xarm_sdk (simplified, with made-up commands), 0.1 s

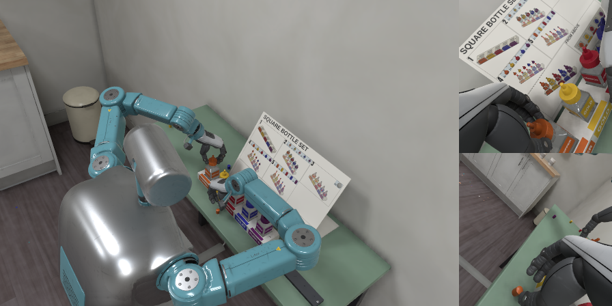R 406 63 53, 0 0 -100, 0 100 0, 25, tips 15 27 124, 24 67 125, 6 66 125. L 477 207 113, 0 0 -100, -94 34 0, 25, tips 15 -28 124, 24 -68 125, 6 -68 125. Base. Camera -148 -657 1092, 47 58 -66, 81 -59 6
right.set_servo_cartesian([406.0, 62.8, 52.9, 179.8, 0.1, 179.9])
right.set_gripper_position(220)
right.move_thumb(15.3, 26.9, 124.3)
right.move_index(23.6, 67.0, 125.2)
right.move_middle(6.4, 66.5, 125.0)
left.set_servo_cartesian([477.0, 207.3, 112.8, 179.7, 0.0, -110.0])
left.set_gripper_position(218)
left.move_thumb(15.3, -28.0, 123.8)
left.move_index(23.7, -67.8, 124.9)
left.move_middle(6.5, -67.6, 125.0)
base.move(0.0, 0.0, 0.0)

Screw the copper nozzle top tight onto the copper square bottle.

right.set_servo_cartesian([406.1, 62.8, 52.9, 179.9, 0.1, 179.9])
right.set_gripper_position(222)
right.move_thumb(15.3, 26.5, 124.6)
right.move_index(23.6, 67.2, 125.3)
right.move_middle(6.4, 66.6, 125.1)
left.set_servo_cartesian([476.9, 207.4, 108.0, 179.7, 0.0, -109.9])
left.set_gripper_position(89)
left.move_thumb(17.5, -52.9, 115.1)
left.move_index(21.6, -54.1, 121.0)
left.move_middle(6.1, -53.7, 119.9)
